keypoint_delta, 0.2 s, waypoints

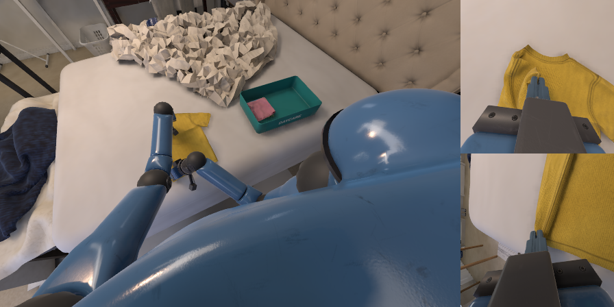R -275 696 258, -65 76 3, 57 46 68, 2. L -359 674 562, -35 84 42, 87 12 48, 3. Base. Camera 735, 0 88 48, 100 0 0

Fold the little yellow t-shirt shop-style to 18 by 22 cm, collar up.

R505505504501500500496496493 L512512506502501502494499497
